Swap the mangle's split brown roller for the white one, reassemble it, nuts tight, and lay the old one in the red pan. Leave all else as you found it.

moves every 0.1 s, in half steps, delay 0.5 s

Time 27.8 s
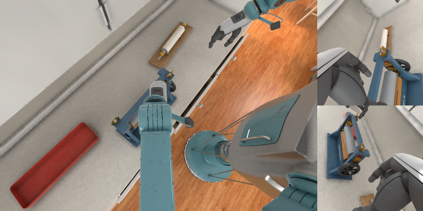C570 R561623363490599498403489480039t515510624i516584625m506544575e659577388 L498623299500599511503511401040t515491624i515416625m506456574e504575199

B512531500
B509522500
B505513500
hold
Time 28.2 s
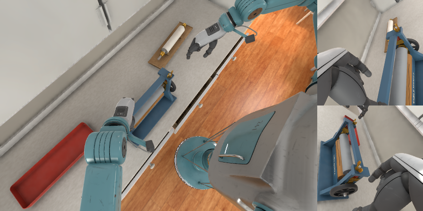C570 R538623349490599498403490479039t515510624i516584625m506544575e636577375 L474623285500599511503511401040t515491624i515416625m506456574e481575185

hold
hold
hold
hold
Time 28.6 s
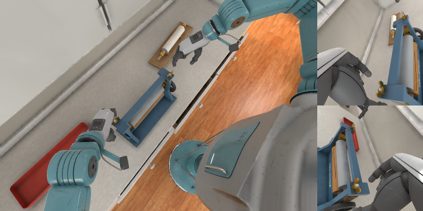C570 R525623341490599498403490479039t515510624i516584625m506544575e623577367 L461623277500599511503511401040t515491624i515416625m506456574e468575177

hold
hold
hold
E488505
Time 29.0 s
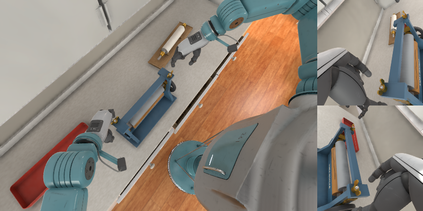C570 R524623341489599498403489479039t515510624i516584625m506544575e622577366 L461623277500599510503510401040t515491624i515416625m506456574e468575176

E461516
E431528
E411536
E413535
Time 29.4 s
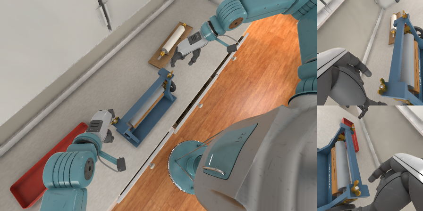C570 R524623340490599498403489479039t515510624i516584625m506544575e622577366 L461623276500599510503510401040t515491624i515416625m506456574e467575176

E437526
hold
hold
hold
